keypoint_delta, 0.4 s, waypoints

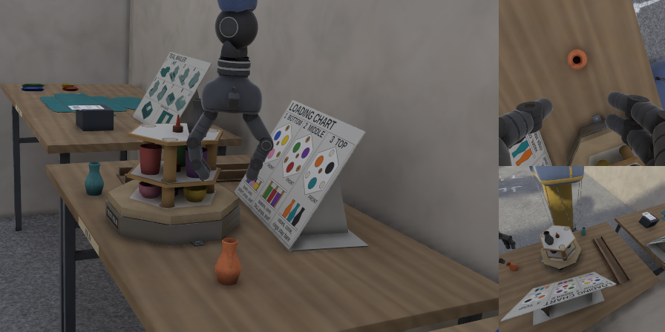R -22 302 1139, -1 100 0, -100 -1 -1, 67, tips 0 -48 177, 15 41 178, -15 42 178. Base. Camera 507, 2 25 97, 100 -7 0

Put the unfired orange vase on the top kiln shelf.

R514567447497499494506500502t500504500i500501500m500500500 B500500500
